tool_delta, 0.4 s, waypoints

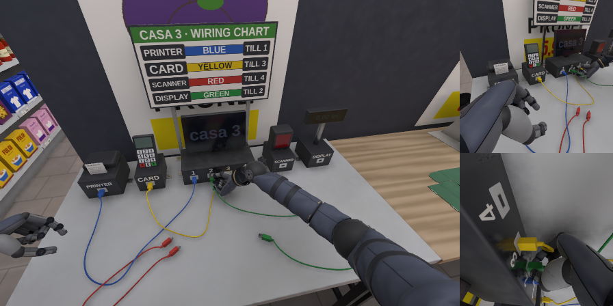R -67 586 556, -82 12 55, 3 98 -18, 0, tips 12 41 123, 15 62 126, 7 45 63, -10 43 56, -22 42 51. L -407 453 228, 64 76 11, 4 11 -99, 13, tips 14 -27 124, 15 -67 125, 7 -44 74, -10 -40 66, -21 -39 59. Base. Head -12 40. Camera 631, 0 64 77, 100 0 0

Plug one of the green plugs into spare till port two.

R503496503501500499501t508530484i507462480m500500501r499500500l500500500 L500500501500500500501t500500500i500500500m499500500r500500500l500500500 B500500500
